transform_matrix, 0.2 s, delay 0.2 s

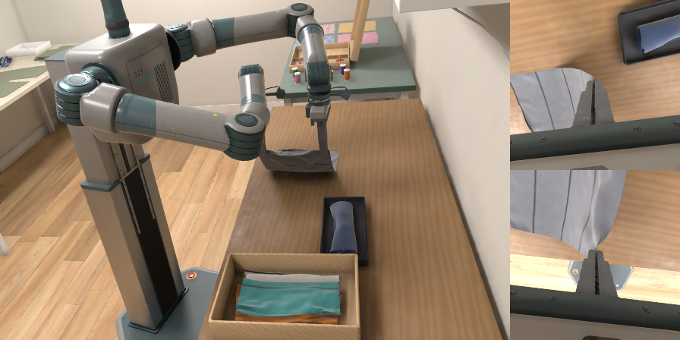R 360 188 150, 1 0 -100, 22 -98 0, 2. L 562 224 150, 1 0 -100, 17 -99 0, 3. Base. Camera 993 -1081 895, -41 77 -50, 91 40 -13
right matrix: 0.977 0.215 0.006 0.360 0.215 -0.977 0.004 0.188 0.007 -0.002 -1.000 0.150; gripper: 0.002
left matrix: 0.986 0.169 0.009 0.562 0.169 -0.986 -0.004 0.224 0.008 0.005 -1.000 0.150; gripper: 0.003
base: 0.000 0.000 0.000

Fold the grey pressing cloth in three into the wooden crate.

right matrix: 0.961 0.277 0.001 0.368 0.277 -0.961 -0.002 0.179 0.001 0.002 -1.000 0.236; gripper: 0.000
left matrix: 0.969 0.248 0.003 0.567 0.248 -0.969 0.001 0.228 0.004 0.000 -1.000 0.236; gripper: 0.000
base: 0.000 0.000 0.001
